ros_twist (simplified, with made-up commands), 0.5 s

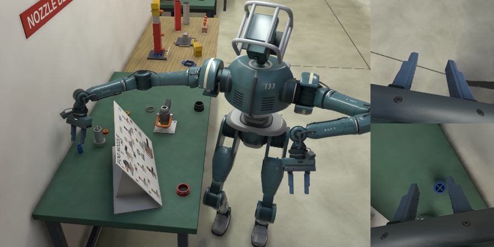R 417 -739 86, 36 -5 -93, -11 -99 1, 43. L 448 252 137, 60 22 -77, 33 -94 -1, 44. Base. Camera 1436 176 1114, -75 -28 -59, -34 94 -1

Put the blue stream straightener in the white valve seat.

right_twist: {linear: {x: -0.013, y: -0.014, z: -0.073}, angular: {x: 0.00, y: 0.00, z: 0.00}}
right_gripper: {position: 0.043}
left_twist: {linear: {x: 0.000, y: 0.000, z: 0.000}, angular: {x: 0.00, y: 0.00, z: 0.00}}
left_gripper: {position: 0.044}
cmd_vel: {linear: {x: 0.000, y: 0.000}, angular: {z: 0.000}}
